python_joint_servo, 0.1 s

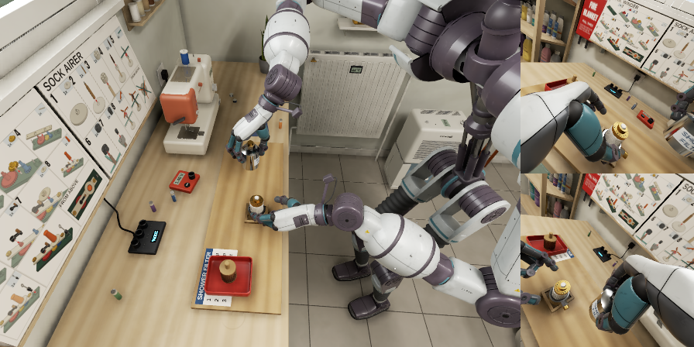R joints 120 64 -121 134 -141 58 -101, 568 -210 193, 0 0 -100, 99 16 0, 50, tips 21 17 153, 29 86 155, 6 88 154. L joints 13 19 -33 127 -9 -48 91, 547 -52 104, 37 -77 -52, -90 -43 0, 51, tips 21 -9 153, 21 -107 155, 8 -54 92. Torso joints 498. Camera 701 465 850, -17 -66 -74, -97 23 1
right.servo_j([2.100, 1.123, -2.118, 2.338, -2.468, 1.008, -1.769])
right.gripper.move(0.050)
right.move_thumb(0.021, 0.017, 0.153)
right.move_index(0.029, 0.086, 0.155)
right.move_middle(0.006, 0.088, 0.154)
left.servo_j([0.229, 0.325, -0.572, 2.213, -0.158, -0.829, 1.597])
left.gripper.move(0.051)
left.move_thumb(0.021, -0.009, 0.153)
left.move_index(0.021, -0.107, 0.155)
left.move_middle(0.008, -0.054, 0.092)
torso.move(0.498)

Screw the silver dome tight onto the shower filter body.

right.servo_j([2.080, 1.070, -2.096, 2.341, -2.476, 1.044, -1.721])
right.gripper.move(0.034)
right.move_thumb(0.022, 0.052, 0.146)
right.move_index(0.029, 0.066, 0.149)
right.move_middle(0.007, 0.074, 0.149)
left.servo_j([0.225, 0.322, -0.569, 2.203, -0.161, -0.807, 1.601])
left.move_index(0.021, -0.106, 0.155)
